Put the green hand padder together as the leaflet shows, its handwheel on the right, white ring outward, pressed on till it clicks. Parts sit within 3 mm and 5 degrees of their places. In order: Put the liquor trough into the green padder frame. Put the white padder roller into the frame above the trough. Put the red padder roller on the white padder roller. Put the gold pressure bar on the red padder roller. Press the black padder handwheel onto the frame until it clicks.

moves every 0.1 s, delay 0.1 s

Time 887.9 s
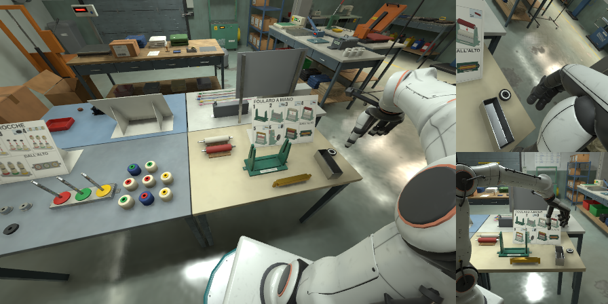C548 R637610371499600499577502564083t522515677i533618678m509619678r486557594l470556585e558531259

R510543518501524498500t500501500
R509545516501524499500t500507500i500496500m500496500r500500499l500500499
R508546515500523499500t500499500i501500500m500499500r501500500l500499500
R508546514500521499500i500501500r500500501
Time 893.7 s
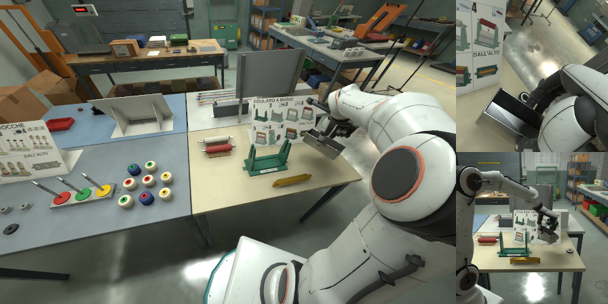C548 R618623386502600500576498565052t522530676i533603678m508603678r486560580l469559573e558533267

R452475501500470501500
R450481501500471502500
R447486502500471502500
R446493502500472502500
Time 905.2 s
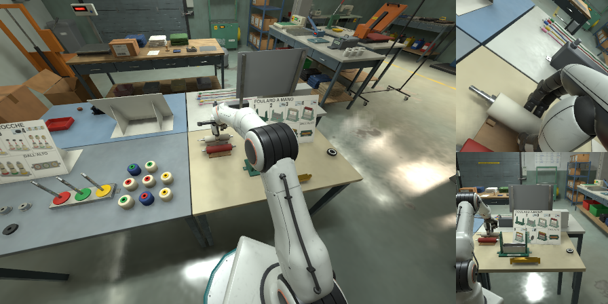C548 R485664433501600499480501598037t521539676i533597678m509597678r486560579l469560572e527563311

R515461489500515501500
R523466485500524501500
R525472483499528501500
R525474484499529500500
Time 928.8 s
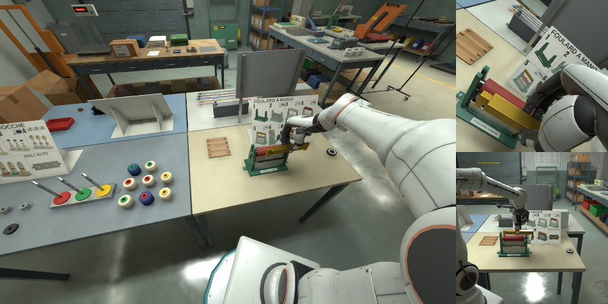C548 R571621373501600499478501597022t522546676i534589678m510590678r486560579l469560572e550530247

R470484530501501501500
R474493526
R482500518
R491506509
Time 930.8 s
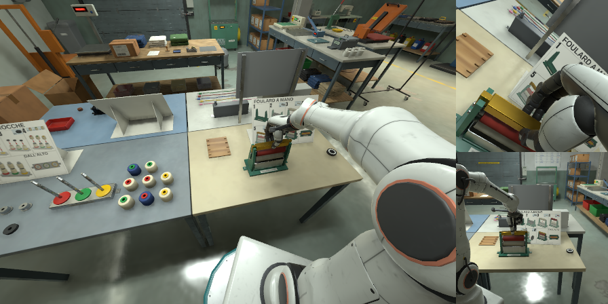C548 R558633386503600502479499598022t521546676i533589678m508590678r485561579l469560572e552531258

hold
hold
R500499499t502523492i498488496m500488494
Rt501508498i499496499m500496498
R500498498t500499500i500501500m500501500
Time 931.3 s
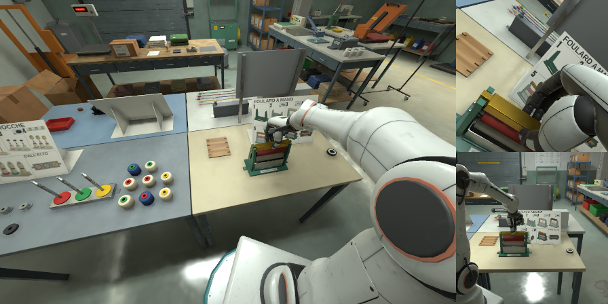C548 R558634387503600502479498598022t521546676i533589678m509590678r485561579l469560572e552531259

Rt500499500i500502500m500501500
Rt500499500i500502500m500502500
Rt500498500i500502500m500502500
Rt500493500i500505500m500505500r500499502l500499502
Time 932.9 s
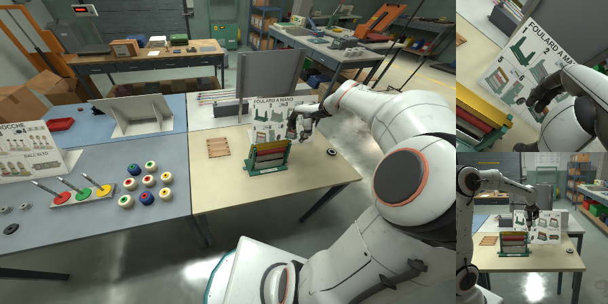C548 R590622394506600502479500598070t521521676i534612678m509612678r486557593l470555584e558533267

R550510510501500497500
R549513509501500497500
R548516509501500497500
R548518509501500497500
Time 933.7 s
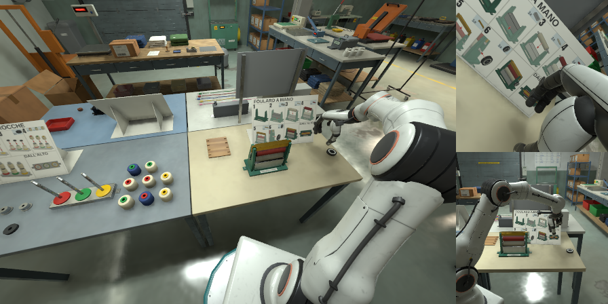C548 R633637403512599502479501598070t521521676i534612678m509612678r486557593l470556584e578545287

R544524509501500497500
R545524509501500497500
R544524508501500497500
R538525508502500497500
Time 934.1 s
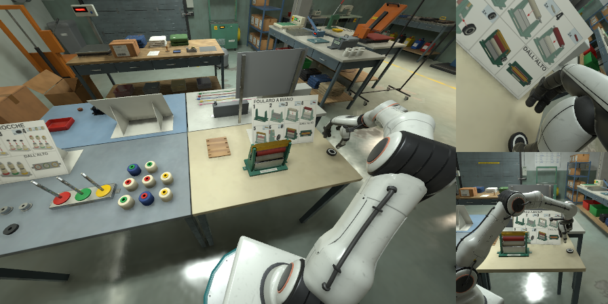C548 R653648407515599502478502598070t521521676i534612678m509612678r486557593l470556584e590557296

R531526506
R519523504
R508518502
R501510501
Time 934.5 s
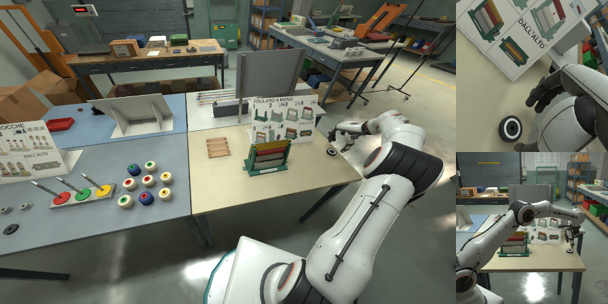C548 R665660409516599503478501598070t521521676i534612678m509612678r486557593l470556584e599569301

hold
hold
R499499500500500499500
hold
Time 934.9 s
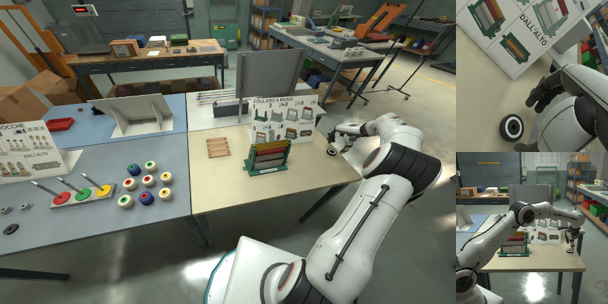C548 R665661410517598503478501598070t521521676i534612678m509612678r486557593l470556584e599570302

R498501499
R497507498
R496514497501500499500
R497519497
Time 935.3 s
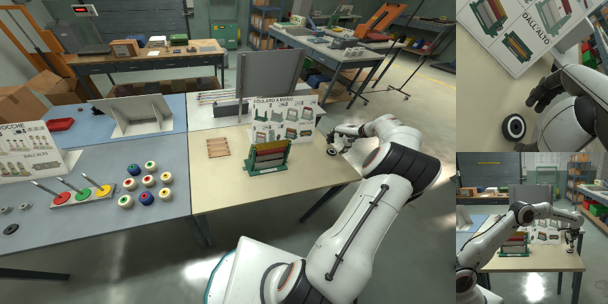C548 R664664409518598503478501598070t521521676i534612678m509612678r486557593l470556584e599570302

R497519498
R498517499
R499512499
R500506499
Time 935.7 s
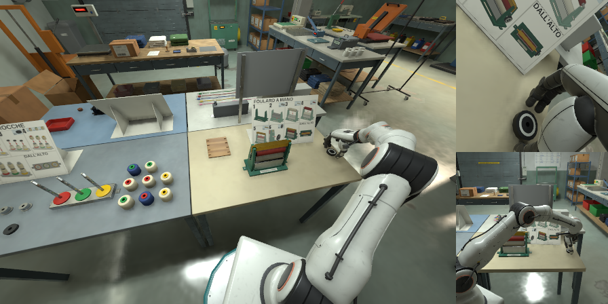C548 R664672409518598504478500598070t521521676i534612678m509612678r486557593l470556584e599571303

R500500499
hold
hold
hold
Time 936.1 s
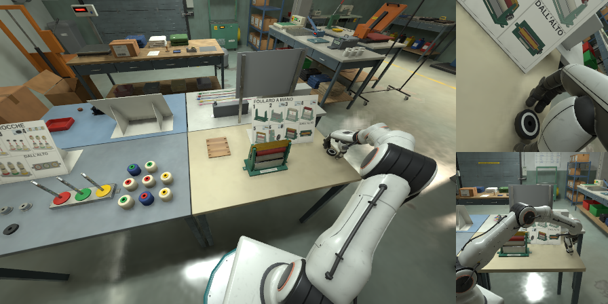C548 R664673409518598504478500598070t521521676i534612678m509612678r486557593l470556584e600572303

hold
hold
R499499500
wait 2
Rt500502500i500499500m500499500
Rt500507500i500493500m500493500
Rt500512500i500488500m500488500
Rt500506500i500492500m500493500
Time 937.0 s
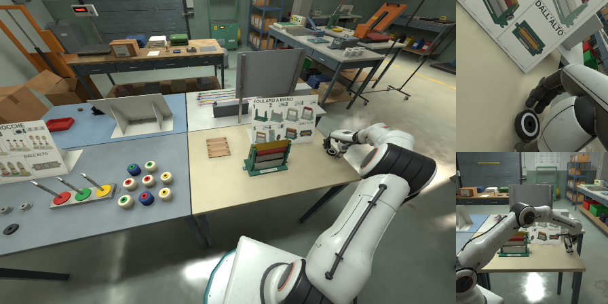C548 R664673409518598504478500598062t521525676i534608678m509608678r486557593l470556584e600572303

Rt501509499i500496499m500496499r500500499l500500499
Rt502520496i499492498m500491497r500500496l500500496
Rt503532492i498486497m500485495l501500496
Rm500484495r500500496l501501496
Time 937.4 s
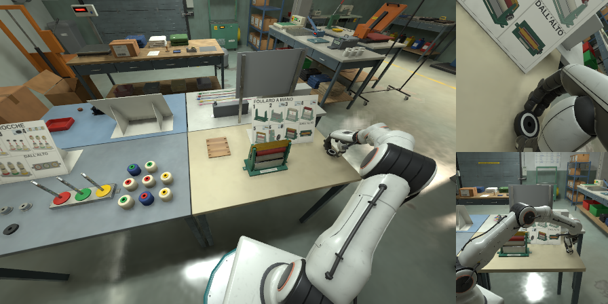C548 R664673409518598504478500598047t522534676i533601677m509603678r486557591l470556582e600572303

Rt501530492i498484497m499482495r500500496l501501496
Rm499481494r500501496
Rr500501496l501501497
R499498499m500483495r500501496l500501497
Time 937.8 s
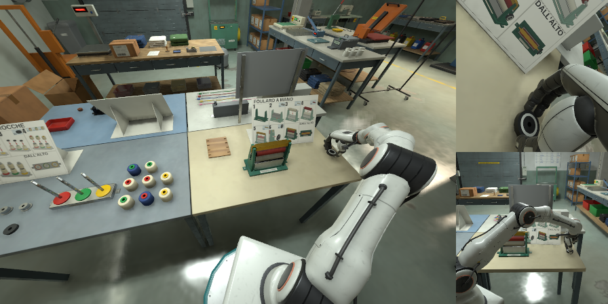C548 R664673409518598504478500598046t522534676i533600678m508602678r486558586l470557578e600572303

R499492499
R499483499t501531491r499501496l500501497
R495473499499500502500
R489468497498501504500
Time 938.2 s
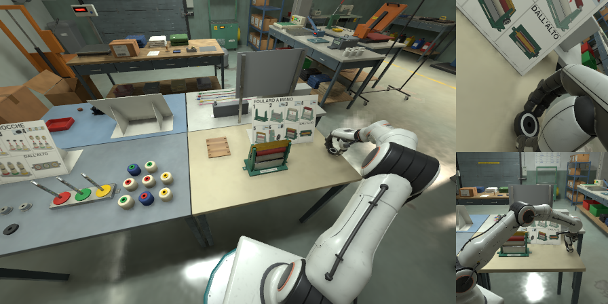C548 R663667409517598503478500598046t521534676i533599678m508602678r486559581l469558574e598570302

R477472496496501512500m500483494r500502498l500501498
R465484493493502522500
R463493492491503528500
R464496492491503530500
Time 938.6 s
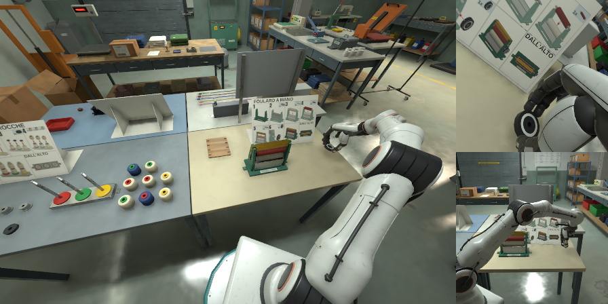C548 R651659407496600496481503598046t521534676i533599678m509602678r486560580l469559572e598569302

R466497493491503531500
R467498493491502531500
R468499493490502531500
R468500492490503531500
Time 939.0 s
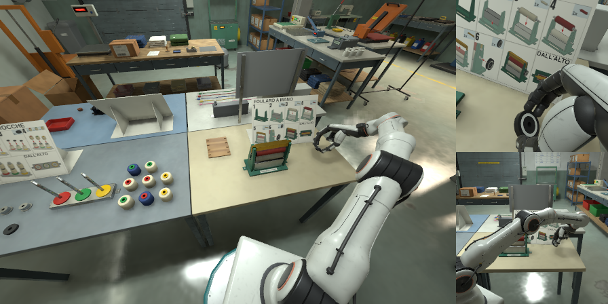C548 R634657403454587485482508598046t521534676i533599678m509602678r486560579l469559572e604581306

R467501492491503531500
R466501491491503531500
R463501491490503531500
R460502491491503530500
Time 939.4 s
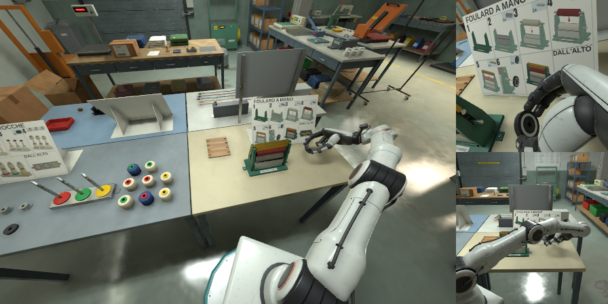C548 R616655399417551477482515597046t521534676i533599678m509602678r486560579l469559572e608596309

R462503491492502526500
R465505491494502521500
R472506493496501514500
R479506495498500507500
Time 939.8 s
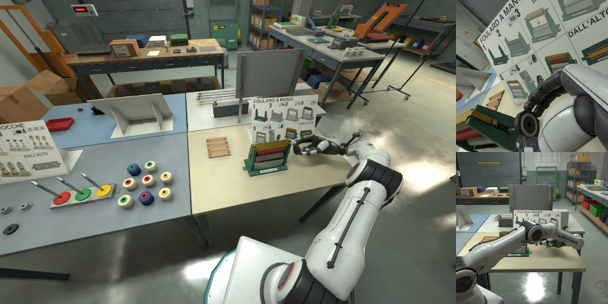C548 R601656396406523476480518596046t521534676i533599678m509602678r486560579l469559572e607595309

R487504497
R494501498
hold
hold
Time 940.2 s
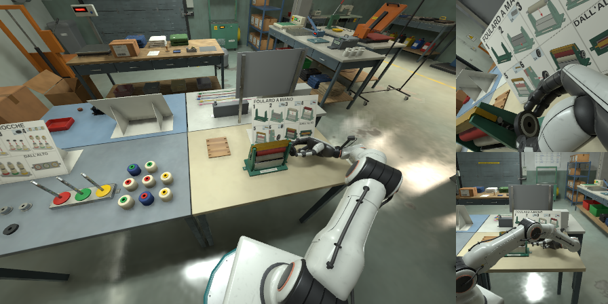C548 R597657395405519476479518596046t521534676i533599678m509602678r486560579l469559572e606593310

hold
R499500499
R498501499
R497500498500500499500
R495499498
R494499498
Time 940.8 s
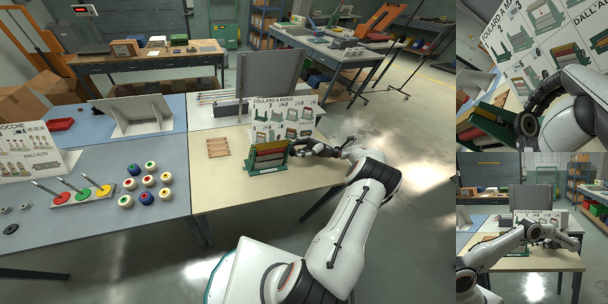C548 R596657395405519476479518596046t521534676i533599678m509602678r486560579l469559572e605593310

R494499498
R494499498
R494499498
R494499498
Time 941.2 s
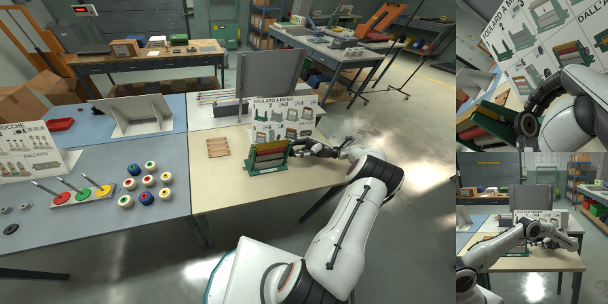C548 R594657394405520476479518596046t521534676i533599678m509602678r486560579l469559572e604590310

R494499498
R494499498
R494500498
R495500498
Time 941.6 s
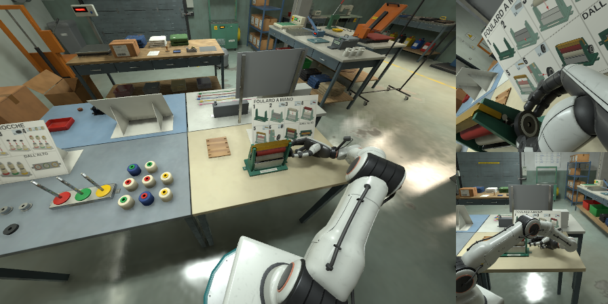C548 R592657394405520476479518596046t521534676i533599678m509602678r486560579l469559572e604588310

R494499498
R493500498
R493500498
hold
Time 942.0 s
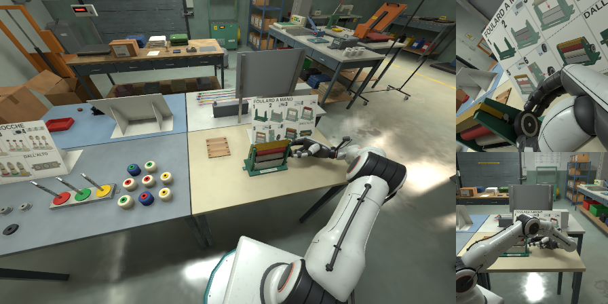C548 R591657394405520476480518596046t521534676i533599678m509602678r486560579l469559572e603587310

hold
R499499499
hold
R498500499500500500500
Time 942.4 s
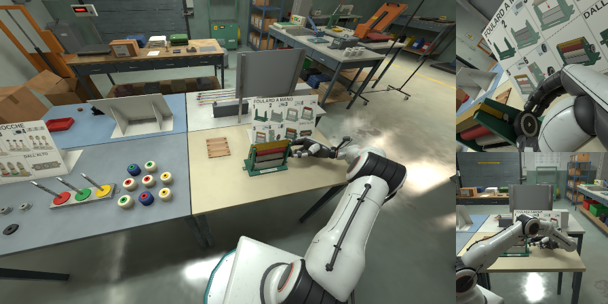C548 R591657394405520476480518596046t521534676i533599678m509602678r486560579l469559572e603588310

hold
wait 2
R499500499
R500500499
R501500499
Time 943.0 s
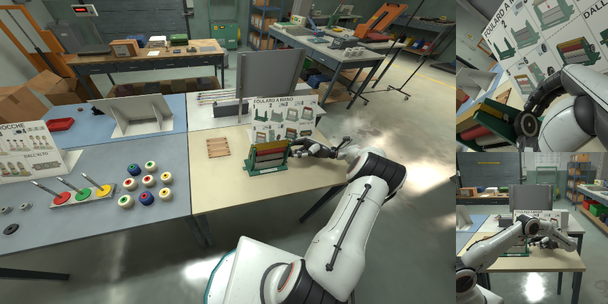C548 R591657394405520476480518596046t521534676i533599678m509602678r486560579l469559572e603588310

R501500500
hold
hold
Rt500516497i499493499m500491498
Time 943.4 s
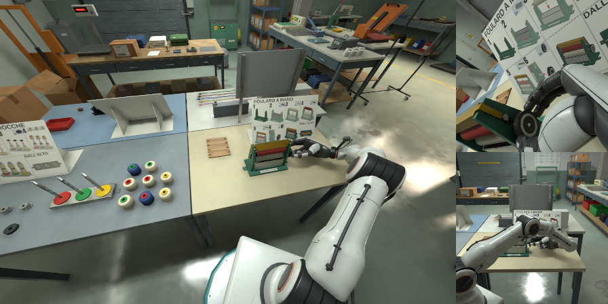C548 R591657394405520476480518596048t521532676i534601679m509603678r486560579l469559572e603588310

R500500499t501500500i500500501m500499500
Rt500499500i500501500m500501500
Rt500499500i500501500m500501500
Rt499499499i500502499m500502499
Rt499498500i500503500m500502500
Rt500491500i500509500m500508500r500500504l501498505
R501498500m500506500r500498505l500498504
R508497501t500494500i500505500m500504500r500498510l501497508
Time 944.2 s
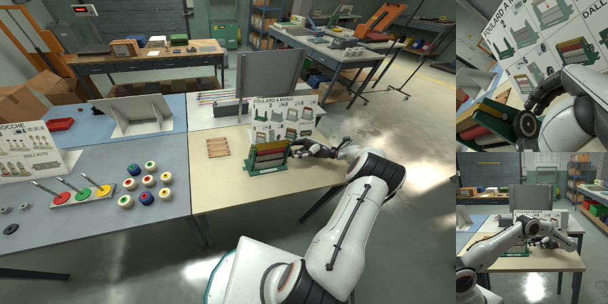C548 R591658394405520476480518596056t521529676i534605678m509607678r486560580l469559573e603588310

R516495502t500498500r500498507l500499504
R523489499r500500505
R528482495500500501500r500500503l500500502
R530473489r500500503
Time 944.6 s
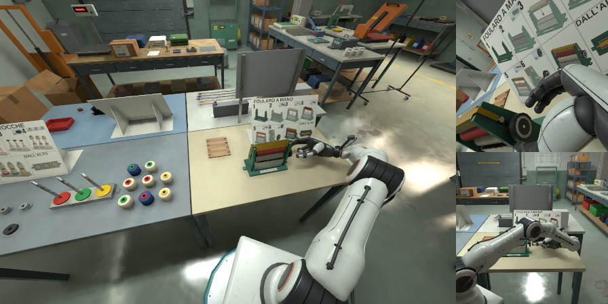C548 R598655394405520476480518596067t521522676i534610678m509611678r486558590l469556580e606592309

R530467485l501500502
R528465484r500499502l501500502
R525470485r500499502l501500502
R518478489l500500502
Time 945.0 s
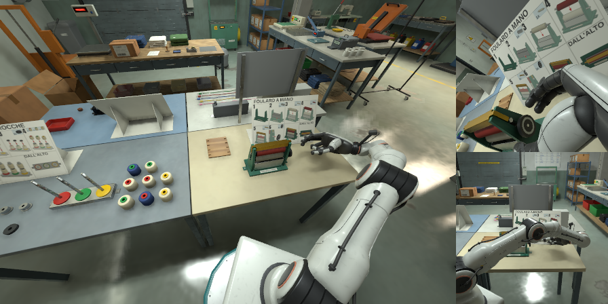C548 R613641388405520477480518596067t521522676i534610678m509611678r486557593l470556582e611590304

R511485493l500499502
R504492496
hold
hold
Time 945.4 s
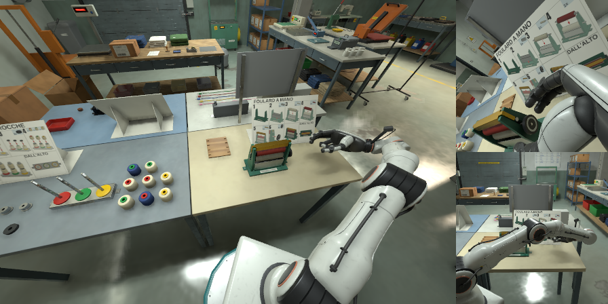C548 R617636386405519477480518596067t521522676i534610678m509611678r486557594l469555584e612591303

hold
hold
hold
hold
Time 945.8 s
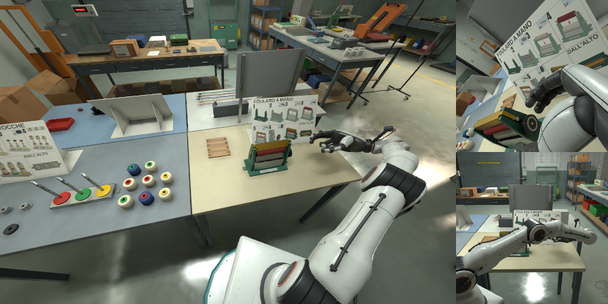C548 R617636386405519476480518596067t521522676i534610678m509611678r486557594l469555585e612591303

hold
hold
hold
hold
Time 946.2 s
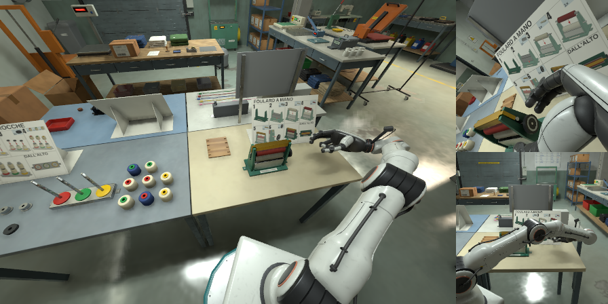C548 R617636386405519476480518596067t521522676i534610678m509611678r486557594l469555585e612591303

hold
hold
hold
hold
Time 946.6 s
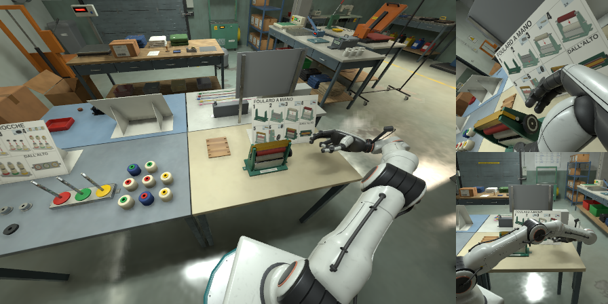C548 R617636386405519476480518596067t521522676i534610678m509611678r486557594l469555585e612591303

done
